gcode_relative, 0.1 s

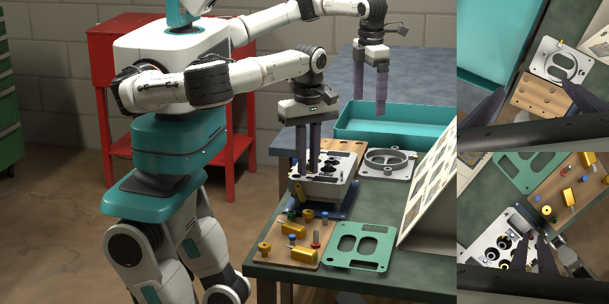R 420 -129 111, 0 0 -100, -76 -65 1, 18. L 483 261 148, 0 0 -100, 59 -81 0, 128. Base. Camera 826 -1628 794, -34 86 -38, 93 36 -4

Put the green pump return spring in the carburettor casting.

T1 G91 G1 X-5.0 Y-16.2 Z1.7 A0.0 B0.0 C1.6 S31.8
